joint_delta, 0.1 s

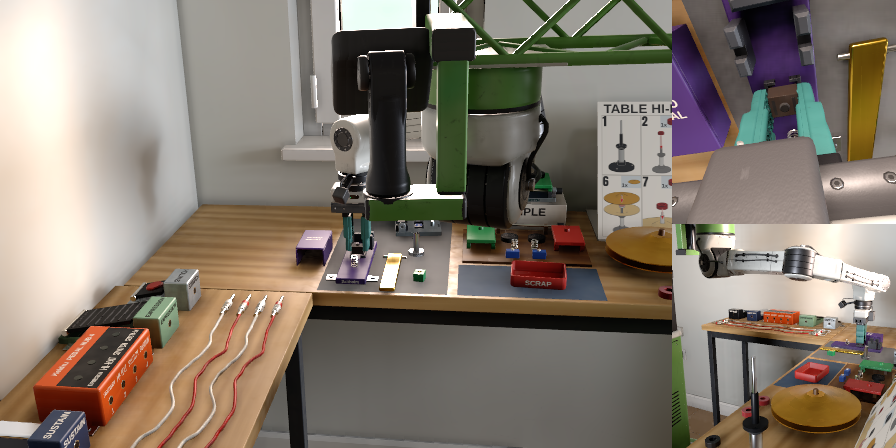R joints 111 91 -104 75 -85 77 -120, 507 -526 39, 0 0 -100, -99 10 0, 23. Torso joints 316. Base. Camera 440 941 633, 7 -93 -35, -100 -6 -4

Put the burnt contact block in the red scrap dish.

R491566444509578464493490 B500500500
